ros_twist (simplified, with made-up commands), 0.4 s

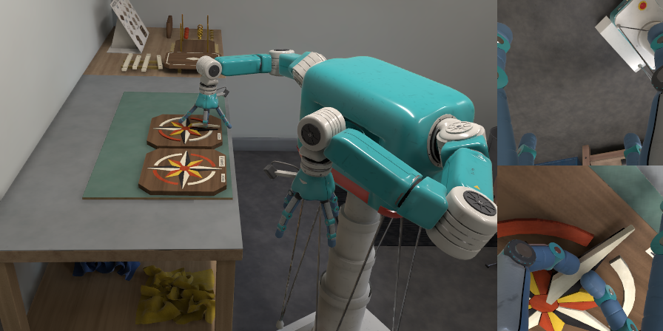R 209 -595 37, 5 0 -100, 55 83 3, 7, tips 0 -10 112, 86 0 117, 0 10 112, -90 0 114. L 404 206 199, 0 0 -100, 0 -100 0, 126, tips 0 73 123, 73 0 123, 0 -73 123, -73 0 123. Base. Camera 972 802 793, -49 -71 -50, -84 54 5

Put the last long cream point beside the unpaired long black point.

right_twist: {linear: {x: 0.004, y: 0.000, z: -0.014}, angular: {x: 0.00, y: 0.04, z: -0.02}}
right_gripper: {position: 0.000}
right_thumb: {thumb_x: 0.000, thumb_y: 0.000, thumb_z: 0.000}
right_index: {index_x: 0.000, index_y: 0.000, index_z: 0.000}
right_middle: {middle_x: 0.000, middle_y: 0.000, middle_z: 0.000}
right_ring: {ring_x: 0.000, ring_y: 0.000, ring_z: 0.000}
left_twist: {linear: {x: 0.000, y: 0.000, z: 0.000}, angular: {x: 0.00, y: 0.00, z: 0.00}}
left_gripper: {position: 0.126}
left_thumb: {thumb_x: 0.000, thumb_y: 0.000, thumb_z: 0.000}
left_index: {index_x: 0.000, index_y: 0.000, index_z: 0.000}
left_middle: {middle_x: 0.000, middle_y: 0.000, middle_z: 0.000}
left_ring: {ring_x: 0.000, ring_y: 0.000, ring_z: 0.000}
cmd_vel: {linear: {x: 0.000, y: 0.000}, angular: {z: 0.000}}
